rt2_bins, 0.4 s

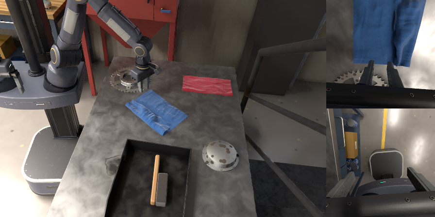R 373 59 245, 0 0 -100, 0 -100 0, 110. L 172 563 84, -1 1 -100, 67 -74 -1, 26. Camera 1137 570 903, -71 7 -70, 5 100 4

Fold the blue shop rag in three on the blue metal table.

0 128 128 128 128 128 128 0 139 102 90 130 130 128 194
